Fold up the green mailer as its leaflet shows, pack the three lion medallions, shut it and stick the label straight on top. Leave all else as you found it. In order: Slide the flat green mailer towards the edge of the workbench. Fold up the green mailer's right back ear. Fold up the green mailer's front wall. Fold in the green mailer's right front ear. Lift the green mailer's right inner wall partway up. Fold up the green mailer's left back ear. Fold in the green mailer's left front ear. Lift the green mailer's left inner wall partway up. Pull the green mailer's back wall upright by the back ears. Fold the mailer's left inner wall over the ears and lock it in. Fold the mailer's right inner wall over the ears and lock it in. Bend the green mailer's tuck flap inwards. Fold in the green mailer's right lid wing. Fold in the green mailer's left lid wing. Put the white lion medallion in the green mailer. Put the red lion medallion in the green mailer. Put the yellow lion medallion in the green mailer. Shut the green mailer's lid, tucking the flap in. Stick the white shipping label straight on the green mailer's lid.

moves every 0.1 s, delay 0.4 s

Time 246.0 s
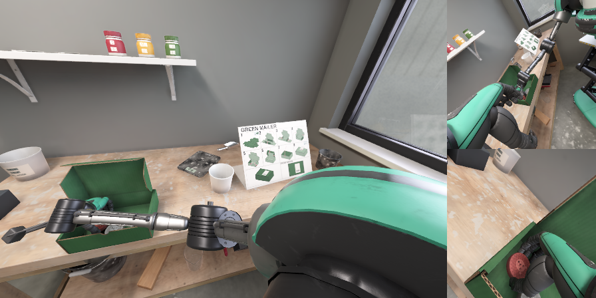C530 R393626330496599511449489585047t515514624i521576626m504577625r488570621l472571609e493588305 L365549248515599505441513420076t515499625i521408626m504408625r487407622l472406608e390543173 E452528

Rt500497500i500502500m500503500r500504500l500504500
Rt500493500i500507500m500506500r500512500l500511500
Rr500513500l500513500
hold
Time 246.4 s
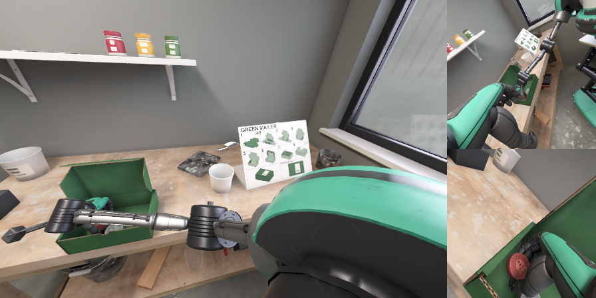C530 R393626330496599511449489585051t515512624i521578626m504579626r488571621l472572609e493588305 L365549248515599505441513420076t515499625i521408626m504408625r487407622l472406608e390543173 E452528

Rt501495500
R501495499l501501500
R501485499
R502470499t500501500
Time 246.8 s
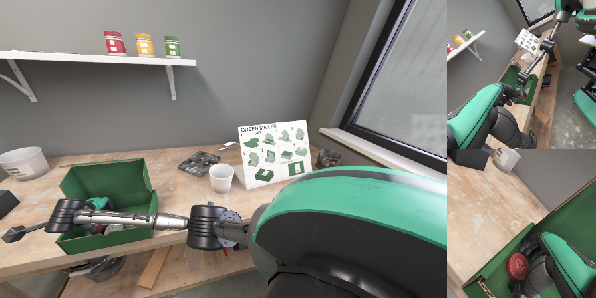C530 R393626330496599511449489585060t515509624i521584626m503584626r488582622l472584610e493588305 L365549248515599505441513420076t515499625i521408626m504408625r487407622l472406608e390543173 E452528

R504456497t500503500e498489510
R512454495500499499500
R523463492499498499500
R535477489498497499500
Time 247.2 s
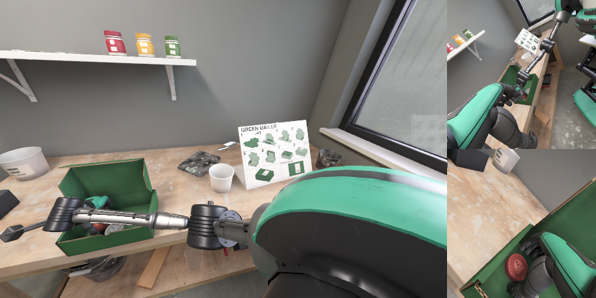C530 R393623329496599511449489585065t515505624i521585626m503585626r488586621l472588609e493587305 L365549248515599505441513420076t515499625i521408626m504408625r487407622l472406608e390543173 E452528

R545490487498495499500
R551496487497494498500
R554498487497494498500
R554498491497492498500e548510513
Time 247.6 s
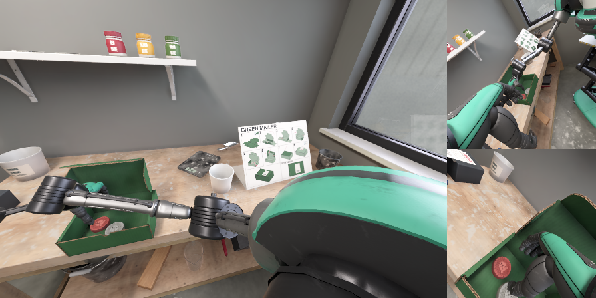C530 R399605327496599511448489584063t516507624i521585626m503585626r488586621l473588610e495585310 L365549248515599505441513420076t515499625i521408626m504408625r487407622l472406608e390543173 E452528

R554499497496488498500e553504515
R554498504496485497500
R553496509496483497500
R550491514497482498500
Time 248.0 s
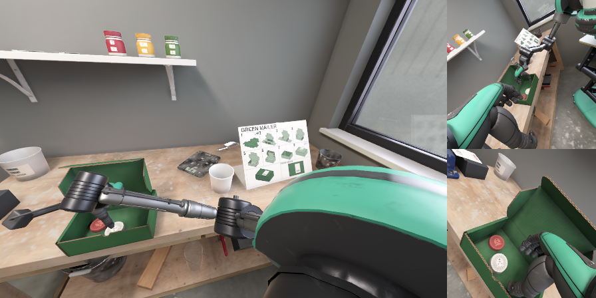C530 R419602321497600507441492580063t516507624i521585626m503585626r488586621l473588610e512592314 L365549248515599505441513420076t515499625i521408626m504408625r487407622l472406608e390543173 E452528

R547485518498481499500
R544481522499482500500
R542480524500484500500
R539477526500489499500
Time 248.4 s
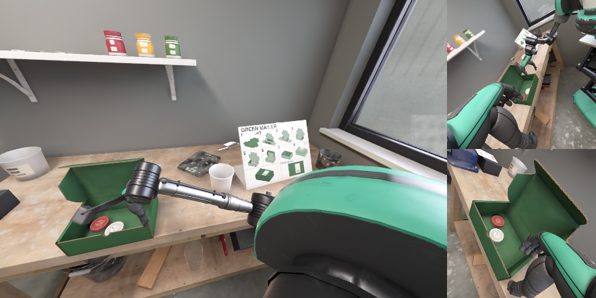C530 R443601322499600502425498566063t516507624i521585626m503585626r488586621l473588610e537592320 L365549248515599505441513420076t515499625i521408626m504408625r487407622l472406608e390543173 E452528

R535474530
R533473533500501500500
R532472535500504500500
R531471535500505499500
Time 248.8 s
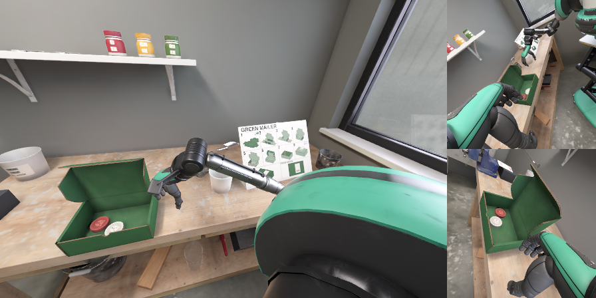C530 R460595329499600501412499547063t516507624i521585626m503585626r488586621l473588610e562582323 L365549248515599505441513420076t515499625i521408626m504408625r487407622l472406608e390543173 E452528

R531471535500505499500
R532472535500505500500
R532472535500505500500
R531472534500504499500
